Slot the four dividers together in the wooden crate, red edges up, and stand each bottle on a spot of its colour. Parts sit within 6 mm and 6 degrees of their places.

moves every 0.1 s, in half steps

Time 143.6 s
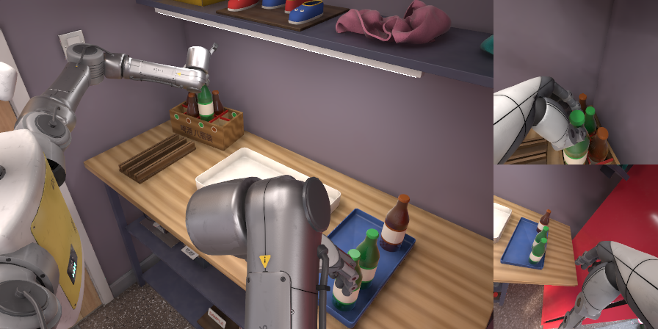C537 R518619330500600500594500535104t509490633i525612635m507613635r489613631e494603241 L453644580532580550582503444019t516468634i526434635m506430635r488453560e375598512

L498498497t496477492
L499518496t496477492
L499544496t496477492
L499566496t496477492e511528502
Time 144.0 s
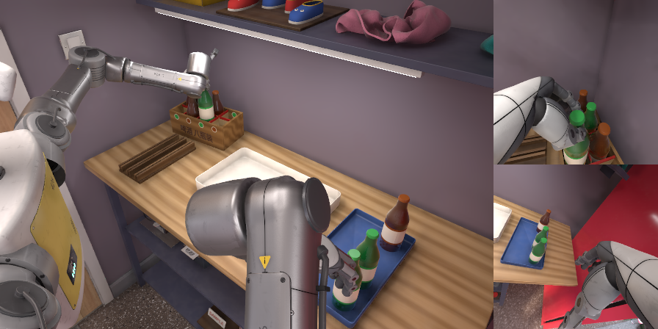C537 R518619330500600500594500535104t509490633i525612635m507613635r489613631e494603241 L454651580532580550583503444019t516468634i526434635m506430635r488453560e375600512

L499574496t496477492e511532502
L498560497t496477492e511528502
L498542497t496477492e511524502
L498526497t496477492e510516500
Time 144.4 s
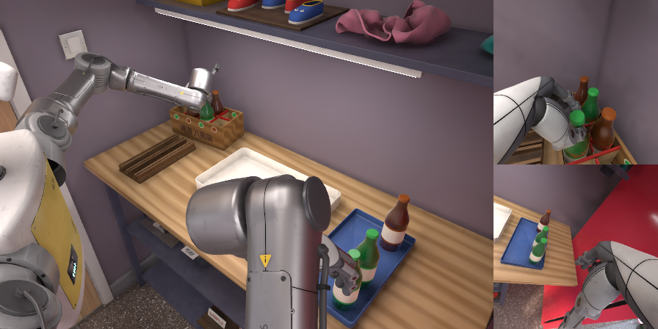C537 R518619331500600500594500535104t509490633i525612635m507613635r489613631e494603241 L454662580532580550583503444019t516468634i526434635m506430635r488453560e377606512

L497526495t496483495i498508498m500508497
L499514496t499494498i499503499m500503499
L498506494t500501500i500499500m500499500
L498508497
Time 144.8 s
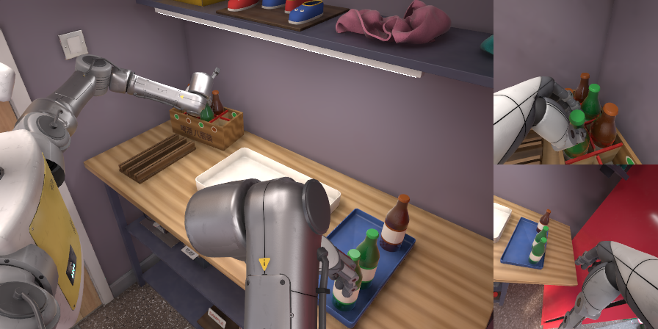C537 R518619330500600500594500535104t509490633i525612635m507613635r489613631e494603241 L454665580532580551583503444021t515469634i526433635m507430635r488453560e377607512

Lt500501500i500499500m500499500
Lm500499500
L498500497t500502500i500498500m500497500
Lt499506500i500491500m500493500r500502503
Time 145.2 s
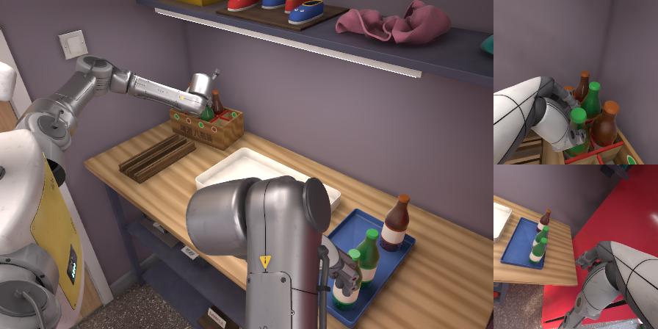C537 R518619330500600500594500535104t509490633i525612635m507613635r489613631e494603241 L454667580532580550583503444026t515471634i526430635m507427635r488453560e377608512

Lt499509500i499488499m500493500r501503507
Lt499506500i499492500m500496500r501503507
Lt500502500i500498500r500501506
L499494498r500500504
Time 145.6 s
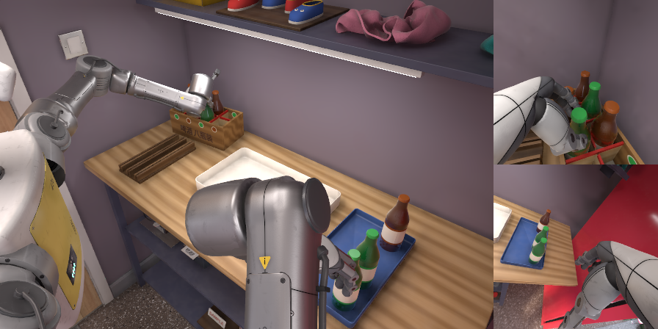C537 R518619330500600500594500535104t509490633i525612635m507613635r489613631e494603241 L454667580532580550583503444040t514478634i526421635m507421635r489456568e377608512

L499472498i500501500r500500503
L500448493
L516436470500506500500
L534438443500514500500r500500501
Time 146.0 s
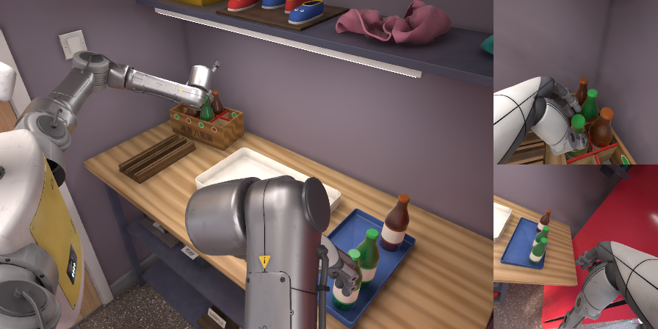C537 R518619330500600500594500535104t509490633i525612635m507613635r489613631e494603241 L456657576533580550581503441040t514477634i526421635m507421635r489456571e376604512

L548452421500520500500
L556466408500522500500e510488500
L559476402500524500500
L559478402500524500500
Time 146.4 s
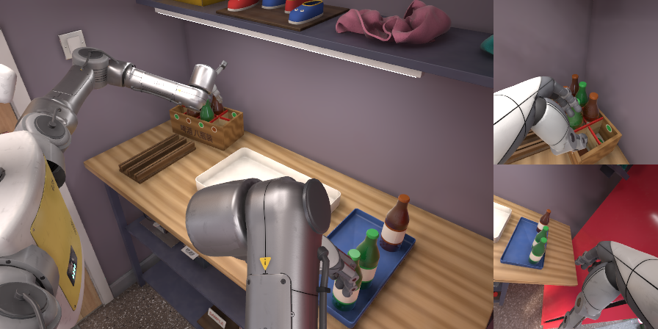C537 R518619330500600500594500535104t509490633i525612635m507613635r489613631e494603241 L468651558541580544571503429040t514477634i526421635m507421635r489456571e378601512

L561480402499526498500
L561480402499526498500
L561482402500524500500
L561484402500524500500e549516498
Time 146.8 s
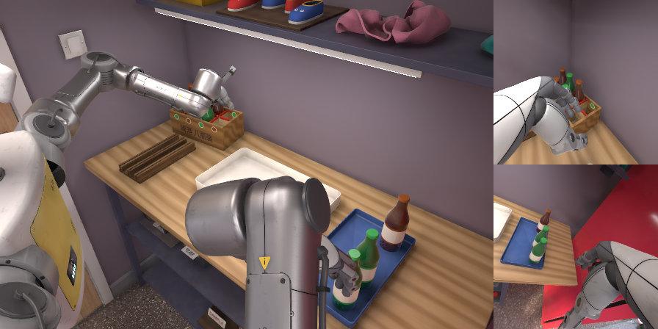C537 R518619330500600500594500535104t509490633i525612635m507613635r489613631e494603241 L481647537548580537557503418040t514477634i526421635m507421635r489456571e384604512

L561486402499526498500e550514499
L560488403499526498500e554514497
L559492402499524498500e556522493
L560492400500524500500e568524490
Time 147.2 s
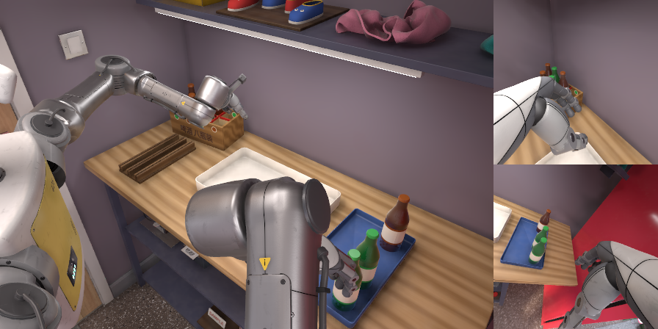C537 R518619330500600500594500535104t509490633i525612635m507613635r489613631e494603241 L494645517554580528542503409040t514477634i526421635m507421635r489456571e394607512

L561494402500524500500e569524487
L561494402499526498500e569518484
L560500403499526498500
L560498403500524500500
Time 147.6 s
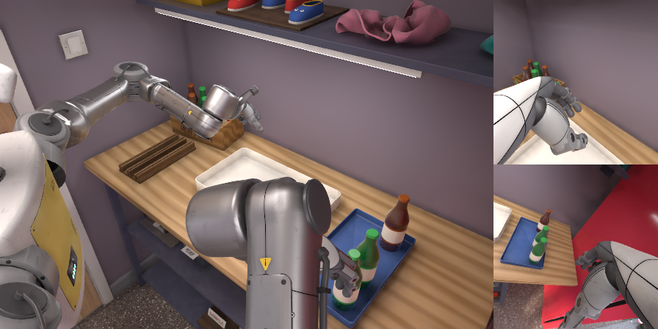C537 R518619330500600500594500535104t509490633i525612635m507613635r489613631e494603241 L507645497558579518526503403040t514477634i526421635m507421635r489456571e408611509

L560498403500524500500e576520472
L560498403499524498500e570516471
L561498405499524498500e572510467
L560500403499526498500e570514464
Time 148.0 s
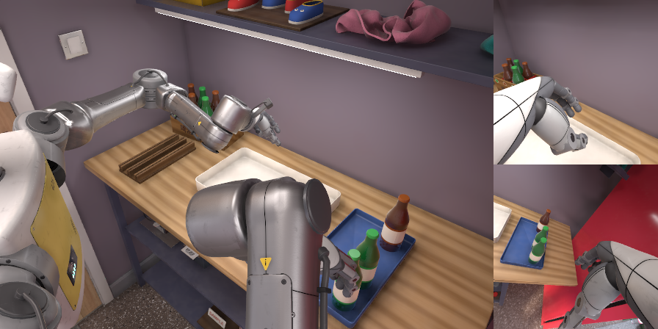C537 R518619330500600500594500535104t509490633i525612635m507613635r489613631e494603241 L520645476560580508509503400040t514477634i526421635m507421635r489456571e423615503

L560500403499526498500e567510464
L559500406499524498500
L561502405500524500500
L561502405500524500500e565510450
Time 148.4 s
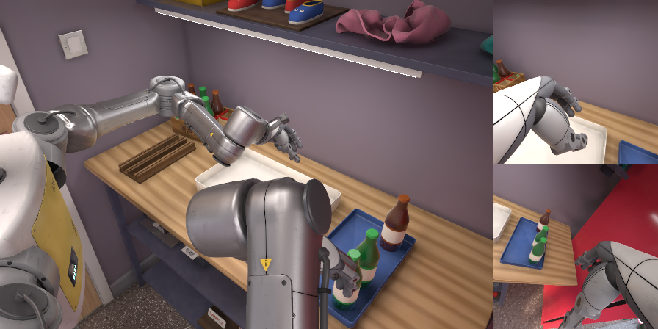C537 R518619330500600500594500535104t509490633i525612635m507613635r489613631e494603241 L532645459561580499494503400040t514477634i526421635m507421635r489456571e437617494

L560506403499526498500e559504452
L558508404499526498500e559506448
L559512406499524498500e554508448
L560512408499524498500e554508444
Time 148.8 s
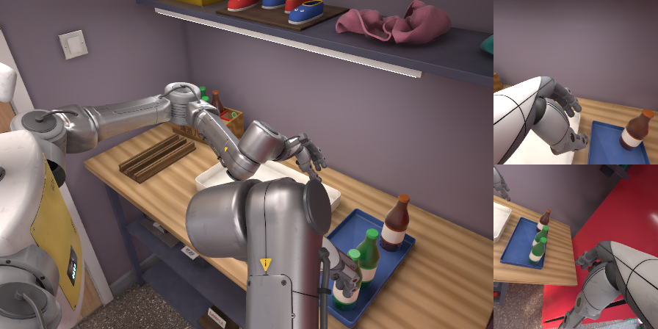C537 R518619330500600500594500535104t509490633i525612635m507613635r489613631e494603241 L545647438559580488477503403040t514477634i526421635m507421635r489456571e449618484

L560514408499524498500e551512441
L559516406499526498500e549510440
L559518406499526498500e546510437
L559518409499524498500e542506437
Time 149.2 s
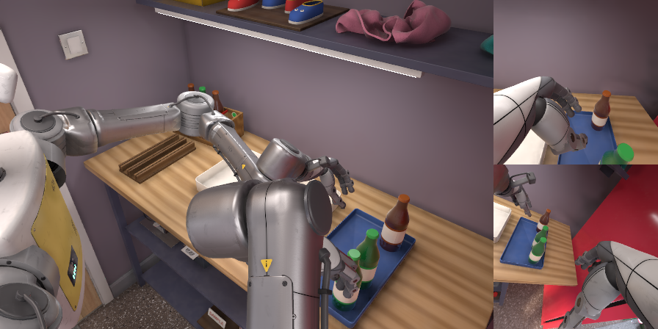C537 R519619330500600500594500535104t509490633i525612635m507613635r489613631e494603241 L559652415556580476458502409040t514477634i526421635m507421635r489456571e460620471

L557518410499524498500e541506433
L555516414498522497500e537508433
L545512431498518497500e529506444
L530508452499514498500
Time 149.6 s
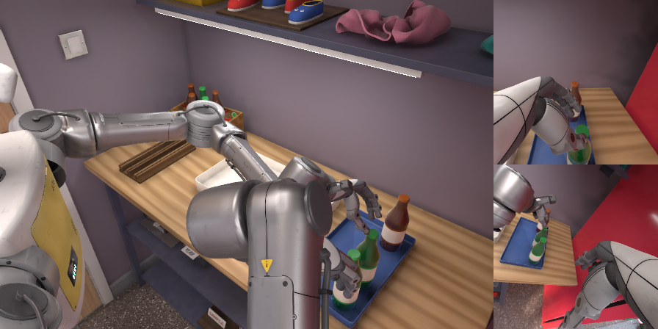C537 R519619330500600500594500535104t509490633i525612635m507613635r489613631e494603241 L570655398552579468446502416040t514477634i526421635m507421635r489456571e467620458

L514504478
hold
hold
hold
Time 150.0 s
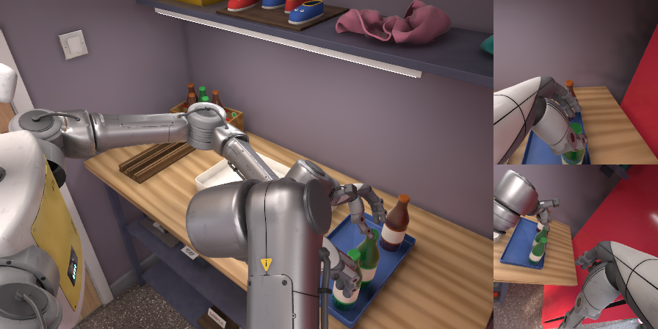C537 R518619330500600500594500535104t509490633i525612635m507613635r489613631e494603241 L571655396551579467444502417040t514477634i526421635m507421635r489456571e468620455

hold
hold
L498498504
L497500507
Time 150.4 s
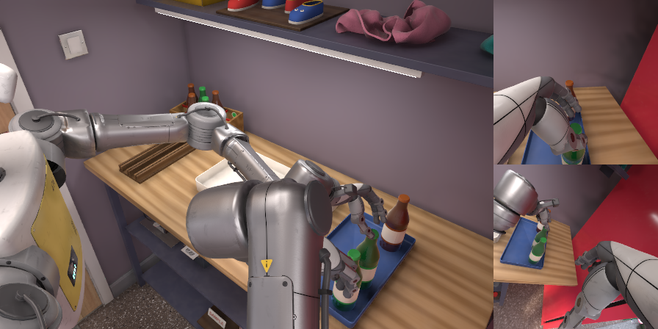C537 R518619330500600500594500535104t509490633i525612635m507613635r489613631e494603241 L572655397552579467444502417040t514477634i526421635m507421635r489456571e468621456

L496500508
hold
hold
hold
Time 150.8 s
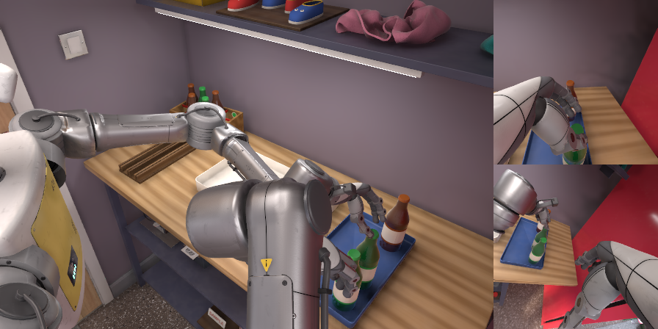C537 R518619330500600500594500535104t509490633i525612635m507613635r489613631e494603241 L571656398552579467444502417040t514477634i526421635m507421635r489456571e468621456

L497518499
L497540499i500501500m500502500
L497552499499500498500t501496500i500505500m500505500
L497544499e497526492
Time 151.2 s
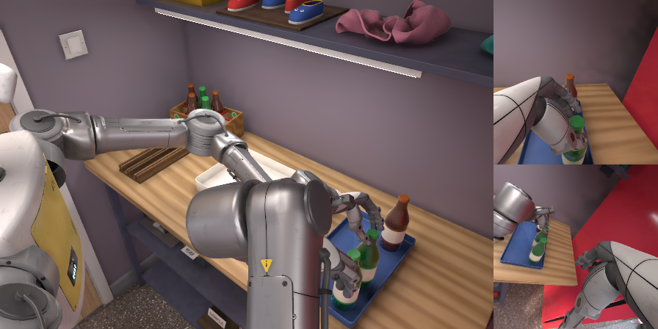C537 R518619330500600500594500535104t509490633i525612635m507613635r489613631e494603241 L571662397552579467444502417037t514477634i526423635m507423635r489456571e467625455

L496528501i500505500m500505500
Lt500497500i500505500m500505500
Lm500505500
Lt500497501i500505500m501500500
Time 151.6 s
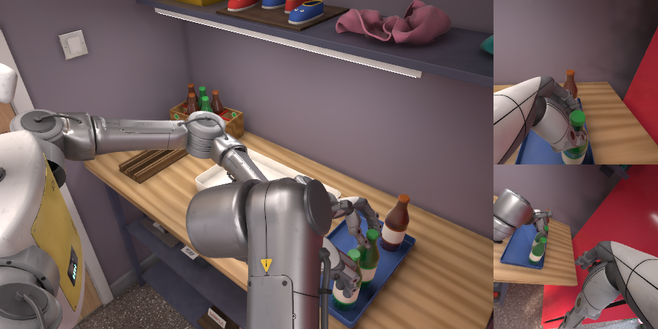C537 R518619330500600500594500535104t509490633i525612635m507613635r489613631e494603241 L571666397552579467444502417026t515472634i526430635m507429636r489456571e467627455

Lt500497501i500505500m500499500
Lt501496500i500505500
Lt501494500i500500499
Lt500495499i499503499m500502499
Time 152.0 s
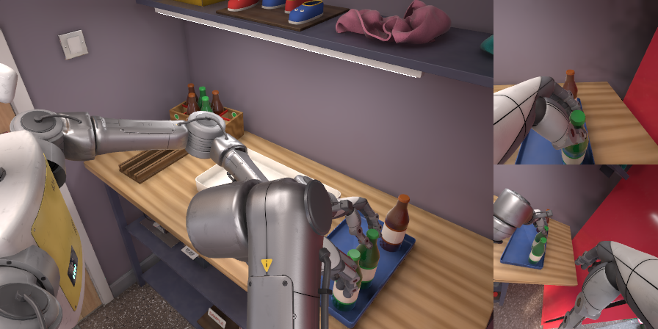C537 R518619330500600500594500535104t509490633i525612635m507613635r489613631e494603241 L571666397552579467444502417023t515469635i526431635m507428636r489456571e467627455

Lt501488497i499507498m500506498r500500498
Lt501482494i498512497m500510496r500500497
L497494499t501483495r500500497
L497480499t501483495i498511497m499509497r500500497
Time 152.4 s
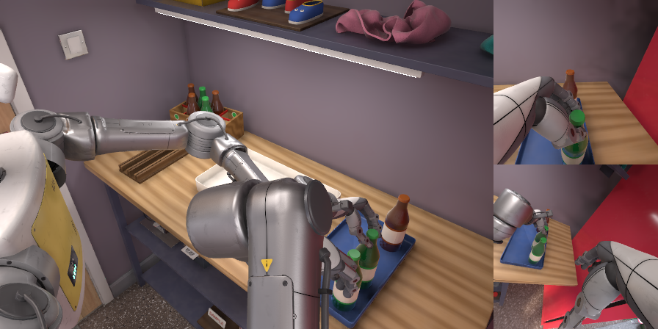C537 R519619330500600500594500535104t509490633i525612635m507613635r489613631e494603241 L571666397552579467444502417020t516468634i526433635m507429635r489456568e467627455

L498462501t501483495r500500497
L497436502t502480493i498512496m500510497r500500497
L493418505t502477492i498513496m500510496r500500497e509456503
L488402511502498499500t502475490i498514495m500512495r500499497e505444511
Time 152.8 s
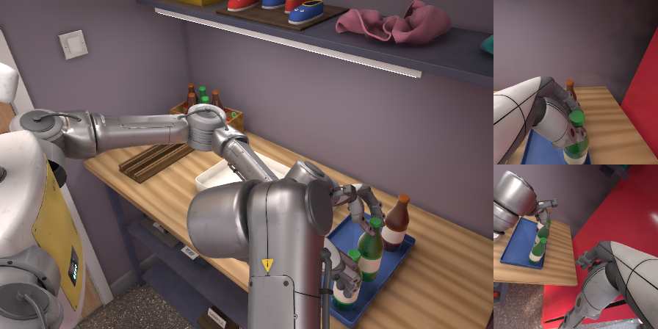C537 R519619330500600500594500535104t509490633i525612635m507613635r489613631e494603241 L571654397552579467444502417020t516468634i525433636m507430635r489456565e468622456

L484394523502494499500t502475491r500499497e501442516
L473404545500490500500t502475491r500499497e493450529
L462420568498484501500t502475491e480460545
L451446587500480500500t502475491r500499498e473476553
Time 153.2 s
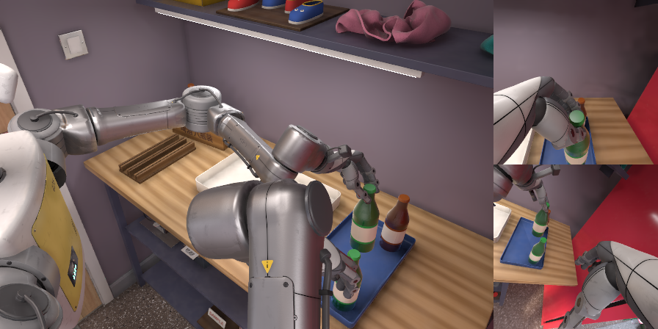C537 R519619330500600500594500535104t509490633i525612635m507613635r489613631e494603241 L566636408555579472452502413019t516468634i526434635m507430635r489455561e466611463

L446470598500476500500t502475491e466488557
L445488603500474500500t502475491r500499499e462500558
L445494603500476500500t502475491e459502557
L445496601501476502500t502475491i498513496e459502553
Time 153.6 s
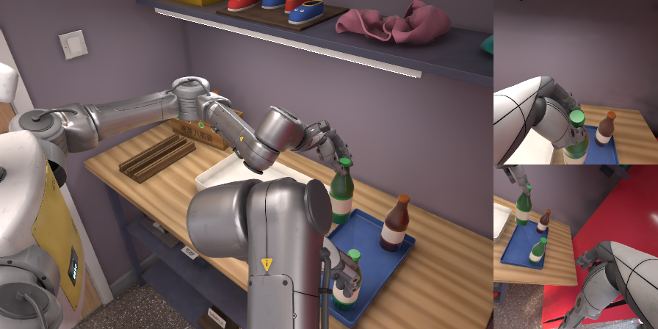C537 R519619330500600500594500535104t509490633i525612635m507613635r489613631e494603241 L556634429559578481467502406019t516468634i526434635m507430635r489454560e458610475

L444498602501474502500t501475491e454500553
L444498602500474500500t501475491e453500552
L444498602498474501500t501475491e451502548
L445496603499474503500t501475491e450502544
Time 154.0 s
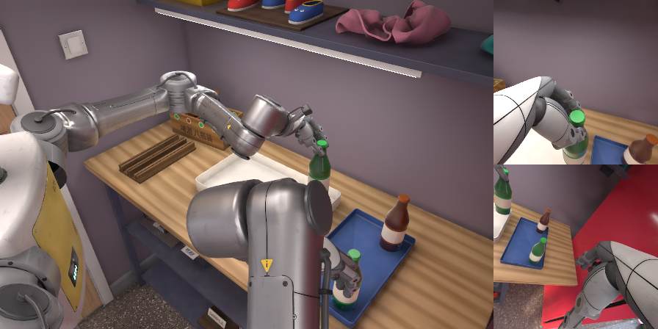C537 R519619330500600500594500535104t509490633i525612635m507613635r489613631e494603241 L545634449561579492484502401019t516468634i526434636m507430635r489454560e448610486

L445496603501474502500t501475491e447500543
L444500602500474500500t501475491e447496543
L444500599500476500500t501475491e447496539
L445496601501476502500t501475491e449496535
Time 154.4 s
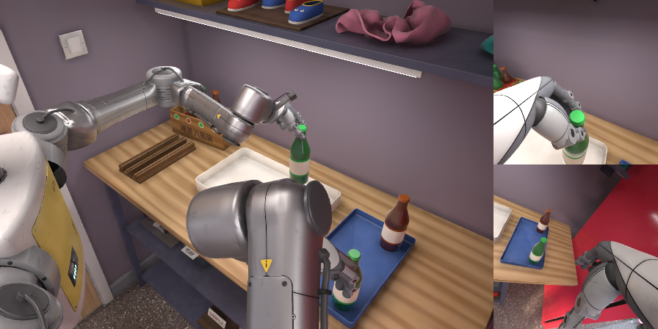C537 R519619330500600500594500535104t509490633i525612635m507613635r489613631e494603241 L534634471561579502502502400019t516468634i526434636m507430635r489454560e436610496

L445492601501474502500t501475491m500511496e449492532
L443498600500474500500t501475491e450500530
L445494601500474500500t501475491e449490528
L445496601500474500500t501475491e449488525
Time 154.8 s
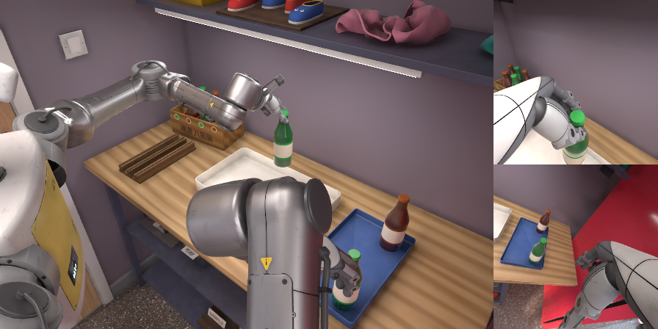C537 R518619330500600500594500535104t509490633i525612635m507613635r489613631e494603241 L523634492560579513520502402019t516468634i526434636m507430635r489454560e424608503

L446496598500474500500t501475491e454492522
L446494598501476502500t501475491e455494519
L446496598501476502500t501475491e456490518
L447494599500476500500t501475491e458488517
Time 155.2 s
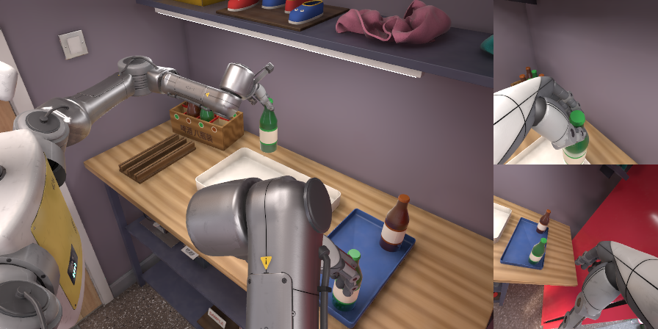C537 R518619330500600500594500535104t509490633i525612635m507613635r489613631e494602241 L514634510557579522534502406019t516468634i526434636m507430635r489454560e413606507

L446496598500474500500t501475491e461490514
L446492598502474499500t501475491e464490510
L447494597503474501500t501475491e469492512
L446494598501474502500t501475491e475492505
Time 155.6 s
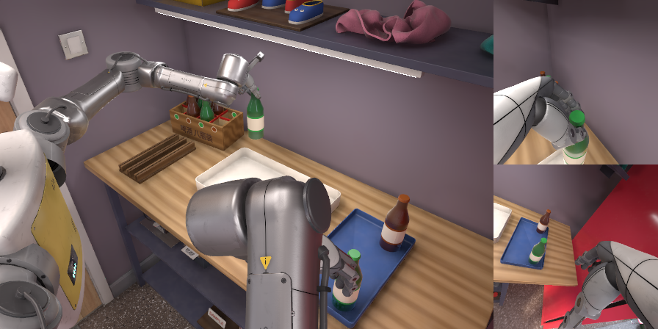C537 R518619330500600500594500535104t509490633i525612635m507613635r489613631e494603241 L502634534551579533552502415019t516468634i526434636m507430635r489454560e404604510

L447496597500476500500t501475491e476498507
L447494597500476500500t501475491e479496505
L447494597502474499500t501475491e485494503
L447494597503474501500t501475491e496500501
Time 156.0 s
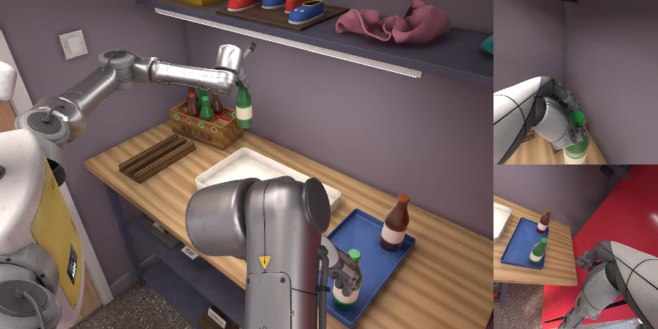C537 R518619330500600500594500535104t509490633i525612635m507613635r489613631e493603241 L491634556544580541567502426019t516468634i526434636m507430635r489454560e399603511

L449492596501476502500t501475491
L451496592500476500500t501475491
L453498588502476499500t501475491e511500498
L459500574503480501500t501475491
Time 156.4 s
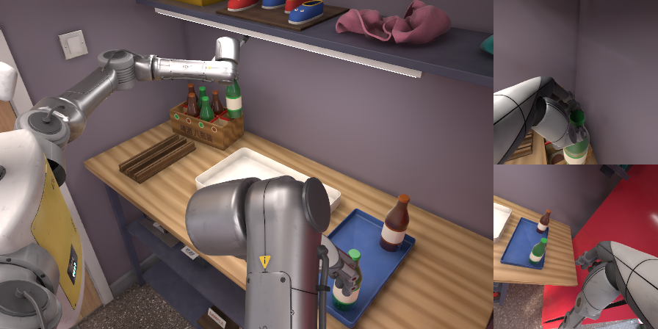C537 R518619330500600500594500535104t509490633i525612635m507613635r489613631e494603241 L482635576536580548578502438019t516468634i526434636m507430635r489454560e398603511

L467498559503484501500t501475491
L477500540502488499500t501475491
L485500527502492499500t501475491
L491498511t501475491
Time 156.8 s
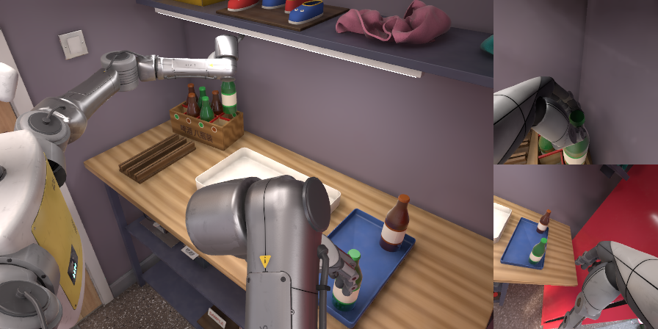C537 R518619331500600500594500535104t509490633i525612635m507613635r489613631e494603241 L477636585533580551583502444019t516468634i526434636m507430635r489454560e400604511

L496494501t501475491
Lt501475491
Lt501475491
Lt501475491
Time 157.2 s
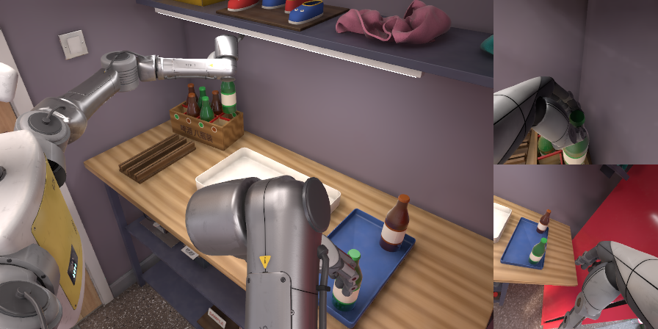C537 R518619330500600500594500535104t509490633i525612635m507613635r489613631e494603241 L477636585533580551583502444019t516468634i526434636m507430635r489454560e400604511

Lt501475491
Lt501475491
Lt501475491
Lt501475491
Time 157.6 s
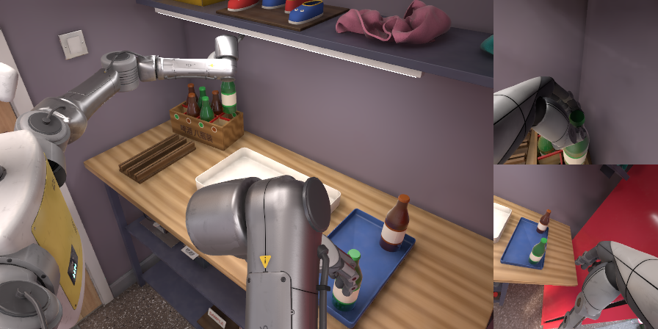C537 R518619331500600500594500535104t509490633i525612635m507613635r489613631e494603241 L477636585533580551583502444019t516468634i526434636m507430635r489454560e400604511

Lt501475491
L495492493t501475491
L496492491t501475491
Lt501475491
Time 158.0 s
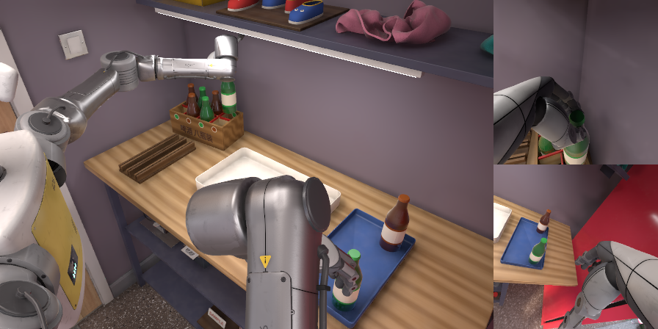C537 R518619331500600500594500535104t509490633i525612635m507613635r489613631e494603241 L477636584533580551583502444019t516468634i526434636m507430635r489454560e399604511

L498492494t501475491i498513495
Lt501475491
Lt501475491
Lt501475491i497512495
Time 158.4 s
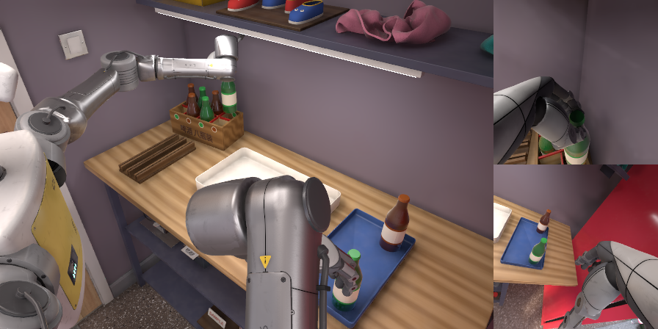C537 R518619330500600500594500535104t509490633i525612635m507613635r489613631e494603241 L477636584533580551583502444019t516468634i527435635m507430635r489454560e400604511

L498496494t501475491
L497498492t501475491
L497500492t501475491
L497500492t501475491
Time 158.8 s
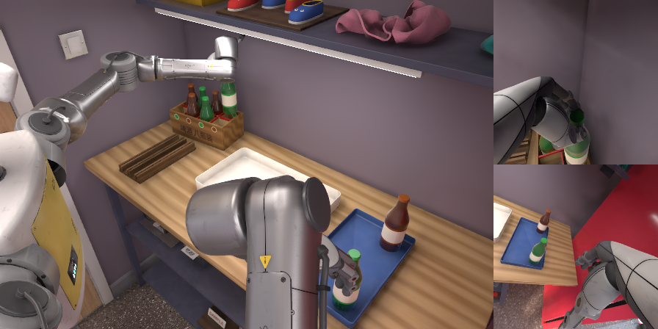C537 R518619330500600500594500535104t509490633i525612635m507613635r489613631e494603241 L477637584533580551583502444019t516468634i526434635m507430635r489454560e399604511

L497502492t501475491
L497506492t501475491
L495510493t501475491
L497514495t501475491
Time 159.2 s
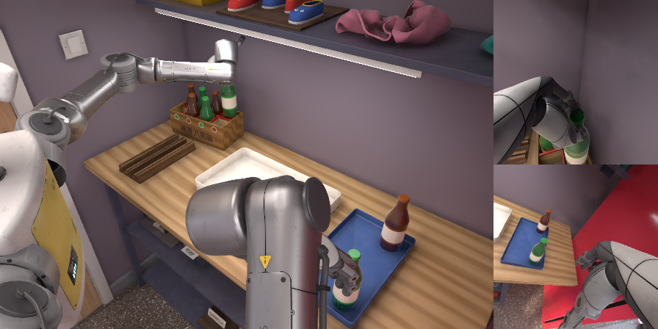C537 R518619330500600500594500535104t509490633i525612635m507613635r489613631e494603241 L477640583533580551583502444019t516468634i526434635m507430635r489454560e399605511

L498518497t501475491
L498520497t501475491
L498510494t501475491
L498500494500500500500t501475491
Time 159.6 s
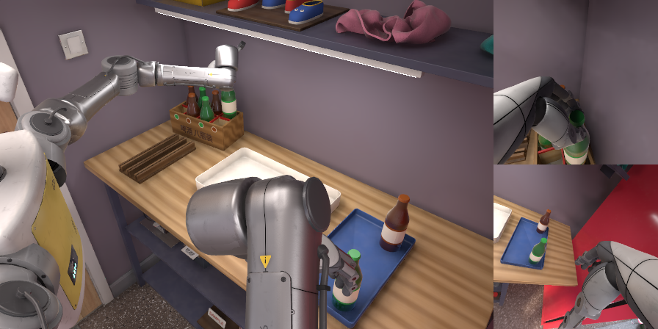C537 R518619331500600500594500535104t509490633i525612635m507613635r489613631e494603241 L477644583533580551583502444019t516468634i526434635m507430635r489454560e399607511

Lt501475491
Lt501475491
L498496497t501475491
L498514497t501475491
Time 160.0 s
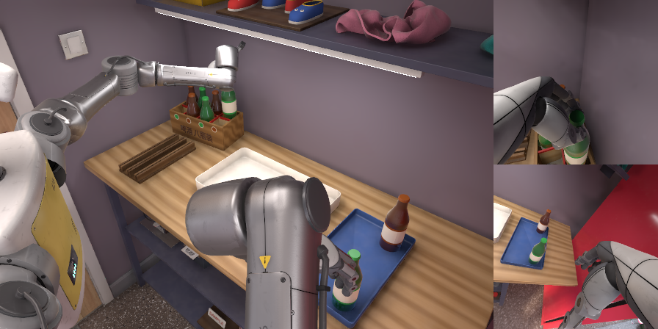C537 R518619330500600500594500535104t509490633i525612635m507613635r489613631e494603241 L477644583533580551583502444019t516468634i526434635m507430635r489454560e399607511

L499540498498500501500t501475491e512518497
L498564501t501475491e518526498
L499572503498500501500t501475491e515532494
L498564501t501475491e513534494
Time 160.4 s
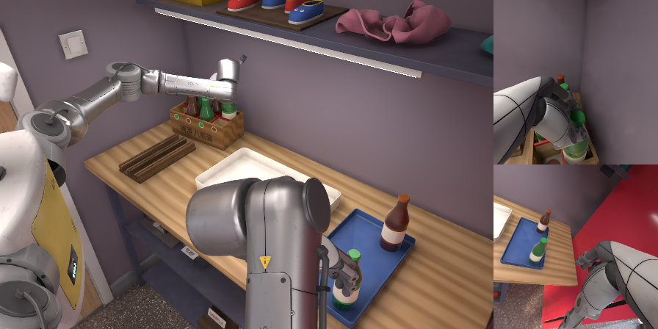C537 R518619330500600500594500535104t509490633i525612635m507613635r489613631e494603241 L477659584532581549583502444019t516468634i526434635m507430635r489454560e401612510

L499544498t501475491e514524495
L497528495499500498500t501475491
L497524495t501480494i498510497m499509497
L498514497t500492498i499504499m500504499
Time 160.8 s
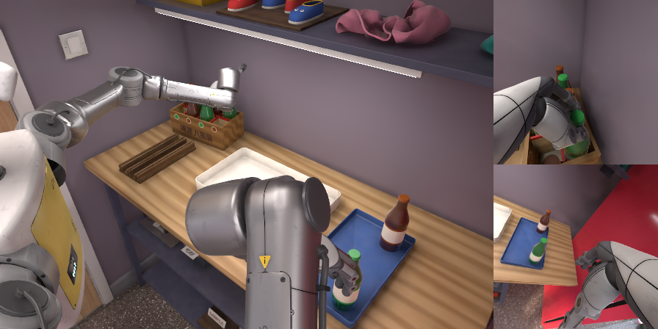C537 R518619330500600500594500535104t509490633i525612635m507613635r489613631e494603241 L477665584532581549583501444019t516468634i526434635m507430635r489454560e401616510

Lt500501500i500499500m500499500
L498508497
L499510498i500499500m500499500
Lt500501500m500499500
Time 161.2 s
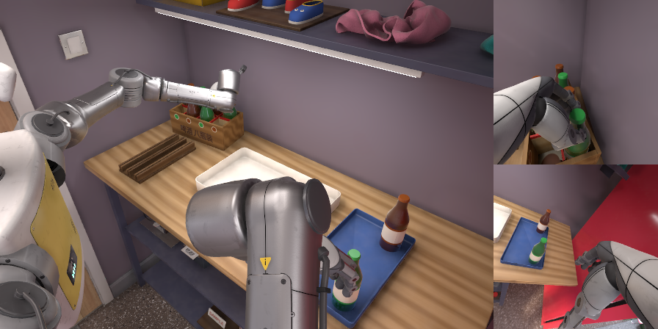C537 R518619330500600500594500535104t509490633i525612635m507613635r489613631e494603241 L478667584532581549583501444023t515470634i527432636m507428635r489454560e402617510

Lt500502500i500498500m500497500
Lt499506500i499492500m500493500r500501503
Lt499508500i500488500m500492500r500501506
Lt499506500i499491500m500496500r500501506
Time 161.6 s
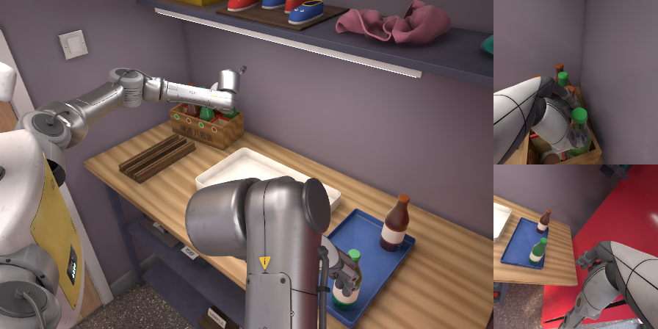C537 R518619330500600500594500535104t509490633i525612635m507613635r489613631e494603241 L477667584532581549583501444039t514476634i526422636m507421635r489455564e402617510

Lt500502500i500497500r500501506
L499494498m499501500r500501505
L498476497i500501500r500501504
L499454496
